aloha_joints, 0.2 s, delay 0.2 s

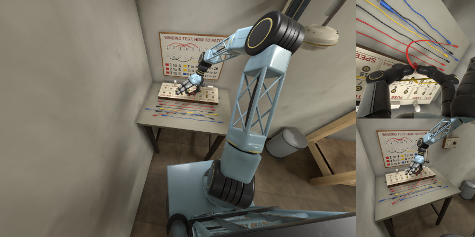R joints 27 42 29 93 3 60 -106, 727 18 118, -17 37 -91, -18 90 40, 3, tips 0 -15 159, 30 127 155, 0 11 161, -30 104 173. Torso joints 445. Base. Camera 15 194 787, 58 -7 -81, -12 -99 0
[0.468, 0.735, 0.509, 1.626, 0.044, 1.046, -1.856, 0.02, 0.000, -0.015, 0.159, 0.030, 0.127, 0.155, 0.000, 0.011, 0.161, -0.030, 0.104, 0.173, 0.445, 0.000, 0.000, 0.000]

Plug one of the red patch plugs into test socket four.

[0.252, 0.919, 0.549, 1.218, -0.245, 1.497, -2.247, 0.00, 0.000, -0.001, 0.150, 0.030, 0.126, 0.156, 0.000, -0.012, 0.145, -0.030, 0.128, 0.154, 0.446, 0.000, 0.000, -0.002]
